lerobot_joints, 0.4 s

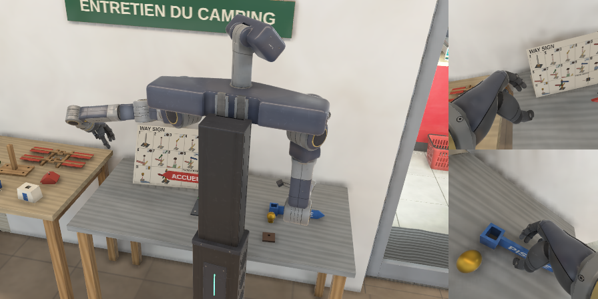R joints 35 2 -37 70 19 -37 -16, 465 -147 784, -3 13 -99, 99 15 -1, 46, tips 15 15 125, 24 77 126, 6 76 125, -10 40 66, -22 39 59. L joints 60 71 81 39 -30 -95 -72, 315 683 1039, 15 -40 -91, -94 -35 0, 56, tips 15 -12 125, 24 -82 125, 6 -83 125, -10 -40 66, -21 -40 59. Torso joints 744. Base. Camera -1131 -315 1938, 84 26 -48, 31 -95 3
{"right_j1.pos": 34.9, "right_j2.pos": 1.8, "right_j3.pos": -36.6, "right_j4.pos": 70.3, "right_j5.pos": 19.2, "right_j6.pos": -37.0, "right_j7.pos": -16.0, "right_grip.pos": 48, "right_thumb_x.pos": 15.4, "right_thumb_y.pos": 15.4, "right_thumb_z.pos": 124.5, "right_index_x.pos": 24.0, "right_index_y.pos": 77.4, "right_index_z.pos": 125.8, "right_middle_x.pos": 6.4, "right_middle_y.pos": 75.8, "right_middle_z.pos": 125.3, "right_ring_x.pos": -9.8, "right_ring_y.pos": 39.9, "right_ring_z.pos": 65.9, "right_little_x.pos": -21.6, "right_little_y.pos": 38.9, "right_little_z.pos": 59.3, "left_j1.pos": 60.4, "left_j2.pos": 71.0, "left_j3.pos": 81.1, "left_j4.pos": 38.8, "left_j5.pos": -29.8, "left_j6.pos": -95.5, "left_j7.pos": -71.8, "left_grip.pos": 58, "left_thumb_x.pos": 14.7, "left_thumb_y.pos": -11.7, "left_thumb_z.pos": 124.5, "left_index_x.pos": 23.9, "left_index_y.pos": -82.2, "left_index_z.pos": 125.3, "left_middle_x.pos": 6.4, "left_middle_y.pos": -82.6, "left_middle_z.pos": 125.2, "left_ring_x.pos": -9.8, "left_ring_y.pos": -40.3, "left_ring_z.pos": 66.1, "left_little_x.pos": -21.1, "left_little_y.pos": -39.5, "left_little_z.pos": 59.3, "t1.pos": 743.7, "forward.pos": 0.0, "left.pos": 0.0, "turn_left.pos": 0.0}

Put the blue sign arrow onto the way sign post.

{"right_j1.pos": 34.4, "right_j2.pos": 2.2, "right_j3.pos": -36.9, "right_j4.pos": 68.1, "right_j5.pos": 19.8, "right_j6.pos": -34.9, "right_j7.pos": -16.1, "right_grip.pos": 34, "right_thumb_x.pos": 15.4, "right_thumb_y.pos": 21.5, "right_thumb_z.pos": 124.5, "right_index_x.pos": 24.0, "right_index_y.pos": 66.6, "right_index_z.pos": 125.8, "right_middle_x.pos": 6.4, "right_middle_y.pos": 67.8, "right_middle_z.pos": 125.3, "right_ring_x.pos": -9.8, "right_ring_y.pos": 40.1, "right_ring_z.pos": 65.3, "right_little_x.pos": -21.1, "right_little_y.pos": 39.2, "right_little_z.pos": 59.4, "left_j1.pos": 60.4, "left_j2.pos": 71.0, "left_j3.pos": 81.1, "left_j4.pos": 38.8, "left_j5.pos": -29.8, "left_j6.pos": -95.5, "left_j7.pos": -71.8, "left_grip.pos": 58, "left_thumb_x.pos": 14.8, "left_thumb_y.pos": -11.8, "left_thumb_z.pos": 124.6, "left_index_x.pos": 24.0, "left_index_y.pos": -83.0, "left_index_z.pos": 125.1, "left_middle_x.pos": 6.5, "left_middle_y.pos": -82.4, "left_middle_z.pos": 125.1, "left_ring_x.pos": -9.8, "left_ring_y.pos": -40.3, "left_ring_z.pos": 66.3, "left_little_x.pos": -20.8, "left_little_y.pos": -39.5, "left_little_z.pos": 59.2, "t1.pos": 743.7, "forward.pos": 0.2, "left.pos": 0.0, "turn_left.pos": 0.0}
